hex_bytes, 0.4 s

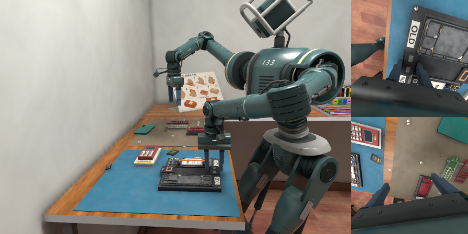R -12 230 1284, -1 100 -1, -31 0 95, 110. L 122 398 877, 0 100 0, -99 0 12, 37. Base. Camera 429, -1 23 97, 100 4 0

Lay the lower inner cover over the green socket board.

8008008008008008000008087FA80A800800800B07800800800
